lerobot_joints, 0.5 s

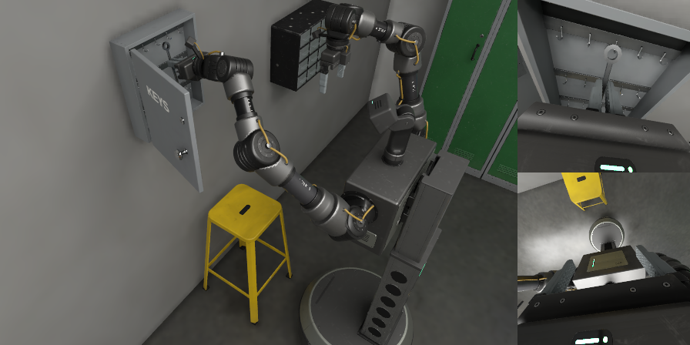R joints 166 4 -124 70 43 111 -84, 316 -27 1403, 0 0 -100, 0 -100 0, 110. L joints 136 24 -91 58 -62 -16 -61, 744 261 1461, 98 -1 -22, -1 -100 -1, 8. Torso joints 645. Camera -174 1053 2110, 42 -58 -70, -81 -59 0
{"right_j1.pos": 165.7, "right_j2.pos": 4.2, "right_j3.pos": -124.0, "right_j4.pos": 69.5, "right_j5.pos": 42.7, "right_j6.pos": 111.0, "right_j7.pos": -84.3, "right_grip.pos": 100, "left_j1.pos": 135.7, "left_j2.pos": 23.8, "left_j3.pos": -91.1, "left_j4.pos": 57.5, "left_j5.pos": -62.0, "left_j6.pos": -16.2, "left_j7.pos": -60.7, "left_grip.pos": 7, "t1.pos": 644.5}

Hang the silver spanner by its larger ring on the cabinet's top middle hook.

{"right_j1.pos": 165.7, "right_j2.pos": 4.2, "right_j3.pos": -124.0, "right_j4.pos": 69.6, "right_j5.pos": 42.7, "right_j6.pos": 111.0, "right_j7.pos": -84.3, "right_grip.pos": 100, "left_j1.pos": 135.6, "left_j2.pos": 23.5, "left_j3.pos": -91.2, "left_j4.pos": 56.8, "left_j5.pos": -61.2, "left_j6.pos": -16.7, "left_j7.pos": -60.6, "left_grip.pos": 1, "t1.pos": 644.5}
